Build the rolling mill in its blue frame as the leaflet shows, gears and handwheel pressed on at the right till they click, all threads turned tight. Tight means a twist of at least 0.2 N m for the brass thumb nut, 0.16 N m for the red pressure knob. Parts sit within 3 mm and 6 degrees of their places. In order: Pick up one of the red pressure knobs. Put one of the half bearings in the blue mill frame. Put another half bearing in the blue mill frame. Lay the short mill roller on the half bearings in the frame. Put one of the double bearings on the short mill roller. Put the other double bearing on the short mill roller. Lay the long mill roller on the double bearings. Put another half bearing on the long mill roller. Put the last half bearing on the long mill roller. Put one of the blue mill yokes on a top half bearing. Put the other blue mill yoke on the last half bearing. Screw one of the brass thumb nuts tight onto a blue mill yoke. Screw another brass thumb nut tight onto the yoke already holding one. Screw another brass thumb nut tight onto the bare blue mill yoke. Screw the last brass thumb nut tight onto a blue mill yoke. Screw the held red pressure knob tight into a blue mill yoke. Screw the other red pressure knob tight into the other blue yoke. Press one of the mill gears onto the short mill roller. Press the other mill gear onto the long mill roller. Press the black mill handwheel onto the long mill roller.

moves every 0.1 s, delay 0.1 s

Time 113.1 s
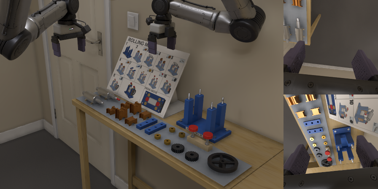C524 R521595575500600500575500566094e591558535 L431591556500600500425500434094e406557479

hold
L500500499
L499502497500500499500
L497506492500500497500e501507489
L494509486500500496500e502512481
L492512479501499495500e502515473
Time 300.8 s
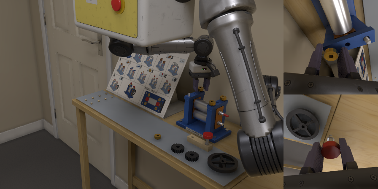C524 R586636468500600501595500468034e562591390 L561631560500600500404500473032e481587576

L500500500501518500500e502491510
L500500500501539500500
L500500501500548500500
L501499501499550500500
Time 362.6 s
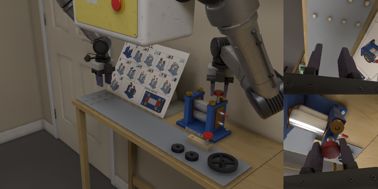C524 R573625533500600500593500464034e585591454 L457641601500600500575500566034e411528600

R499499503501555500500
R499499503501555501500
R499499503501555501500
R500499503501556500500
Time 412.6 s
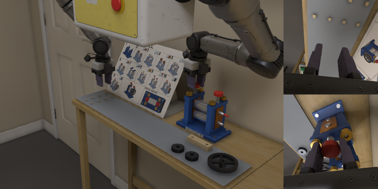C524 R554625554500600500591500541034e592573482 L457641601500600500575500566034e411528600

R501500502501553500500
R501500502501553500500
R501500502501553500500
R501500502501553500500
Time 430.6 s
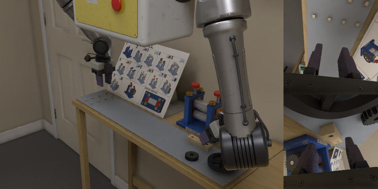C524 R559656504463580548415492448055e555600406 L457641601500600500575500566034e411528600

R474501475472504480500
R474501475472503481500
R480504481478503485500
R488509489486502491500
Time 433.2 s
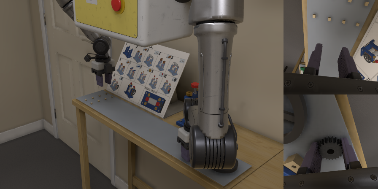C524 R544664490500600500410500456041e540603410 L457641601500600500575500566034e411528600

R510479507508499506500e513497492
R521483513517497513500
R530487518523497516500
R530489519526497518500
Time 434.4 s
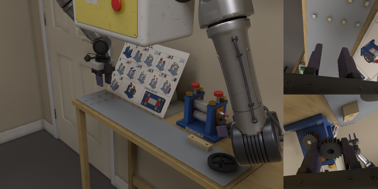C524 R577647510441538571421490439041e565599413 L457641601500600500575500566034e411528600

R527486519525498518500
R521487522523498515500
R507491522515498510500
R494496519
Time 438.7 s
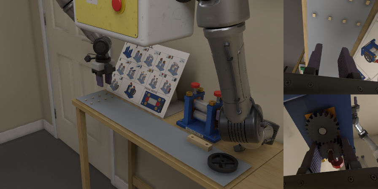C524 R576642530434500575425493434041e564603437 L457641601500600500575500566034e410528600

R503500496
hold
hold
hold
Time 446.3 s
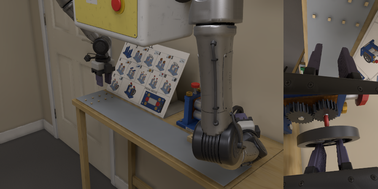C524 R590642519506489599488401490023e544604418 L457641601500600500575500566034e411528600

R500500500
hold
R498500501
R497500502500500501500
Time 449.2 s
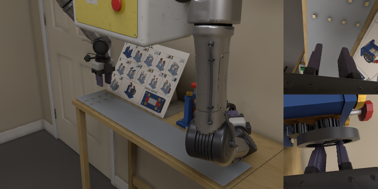C524 R585642524506489599488401490023e542605421 L457641601500600500575500566034e410528600

hold
hold
hold
hold
R502500498500500500510
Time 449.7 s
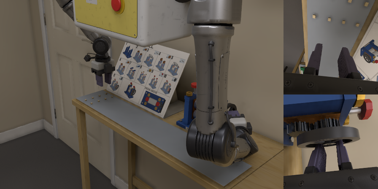C524 R585642524506489599488401490023e542605421 L457641601500600500575500566034e411528600

R502500498500500500508
hold
hold
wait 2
R503500496
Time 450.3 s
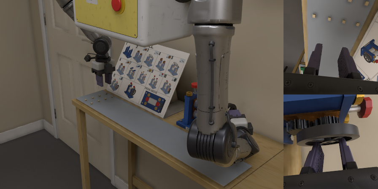C524 R586642523506489599488401490033e542605420 L458641601500600500575500566034e411528600

R509500490
R513493481
R512482473
R509472468
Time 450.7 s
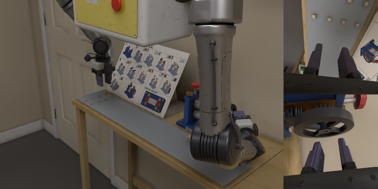C524 R590640518506489599488401490031e544604417 L457641601500600500575500566034e411528600

R506467468
R505467469
R504472470
R504484477
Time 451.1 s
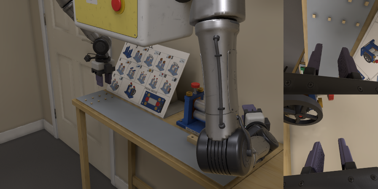C524 R592626504506490599488401490031e544599400 L457641601500600500575500566034e411528600

R502502489
R500511498
hold
hold
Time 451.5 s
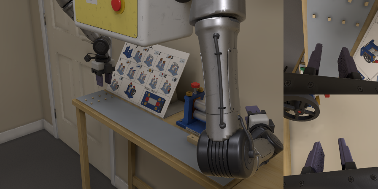C524 R593627500506489599489401490031e544597396 L457641601500600500575500566034e411528600

R501500500
hold
hold
hold
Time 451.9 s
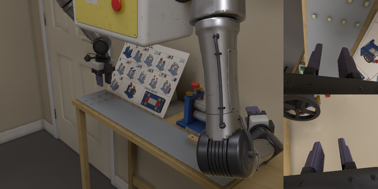C524 R593627500506489599488401490031e544598396 L457641601500600500575500566034e411528600

hold
hold
hold
hold
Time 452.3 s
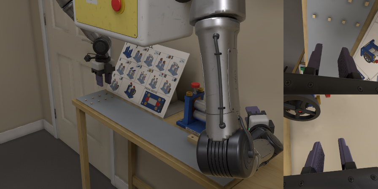C524 R593627500506489599488401490031e544598396 L457641601500600500575500566034e411528600

hold
hold
hold
hold
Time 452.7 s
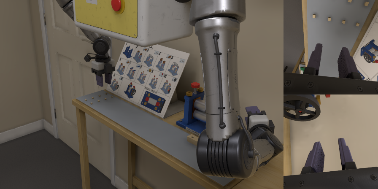C524 R593627500506489599488401490031e544598396 L457641601500600500575500566034e411528600

done
